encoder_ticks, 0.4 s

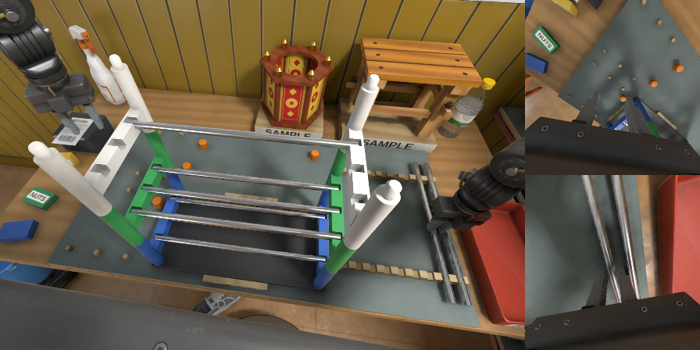R joints 86 51 -121 92 -56 -3 -50, 482 -424 62, -1 0 -100, 1 -100 0, 20. L joints 122 54 -136 90 -71 19 -29, 513 506 281, 0 0 -100, 49 -87 0, 44. Torso joints 851. Base. Head 9 54. Camera 122 11 717, 58 9 -81, 15 -99 0
3024,2625,667,3095,1415,2009,1480,20,3437,2662,500,3067,1240,2259,1714,44,851,0,0,2048,2146,2667

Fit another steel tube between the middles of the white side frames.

3000,2616,666,3073,1435,2005,1470,20,3436,2662,500,3067,1240,2259,1714,44,851,0,0,2048,2145,2667
